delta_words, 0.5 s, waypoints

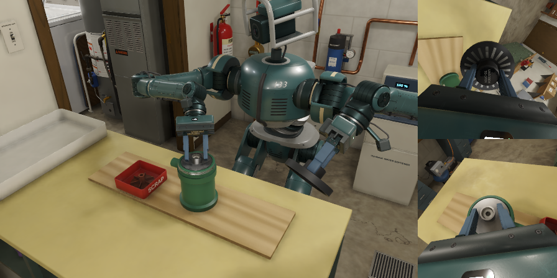R -56 555 818, 2 61 -79, -100 1 -2, 43. L 222 469 625, -63 67 -40, -33 -69 -64, 46. Base. Camera 730, -2 52 85, 100 4 0

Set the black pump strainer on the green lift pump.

R left 25 up 34 away 21 tipaway 0 open 60 L left 100 down 10 away 69 tipaway 8 cw 3 tipright 15 close 10 B500500500
